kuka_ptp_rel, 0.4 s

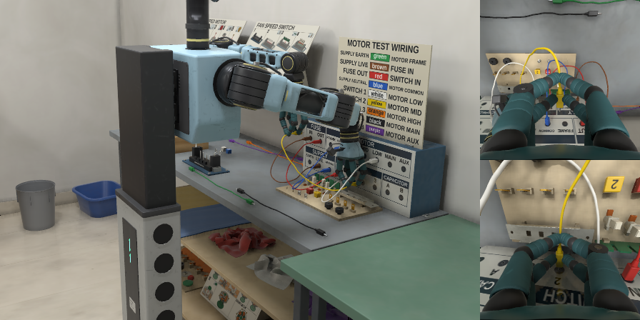R joints 74 7 -91 53 73 -84 -44, 562 -76 863, 1 -14 -99, -3 99 -14, 0, tips 18 -4 130, 19 5 130, -19 10 131, -19 -12 131. L joints 95 32 -94 107 94 -88 -16, 430 74 1018, 0 0 -100, 0 100 0, 0, tips 18 4 131, 19 -6 132, -19 -10 130, -19 11 130. Torso joints 740. Base. Camera -654 -1402 1437, 50 82 -27, 86 -51 1

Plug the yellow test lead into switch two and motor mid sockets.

R: PTP_REL {A1 -0.07, A2 -0.63, A3 0.07, A4 -1.24, A5 0.02, A6 0.12, A7 -0.60}
L: PTP_REL {A1 -0.06, A2 -0.05, A3 -0.02, A4 -0.24, A5 0.00, A6 0.02, A7 -0.19}
L: GRIP(0.4)
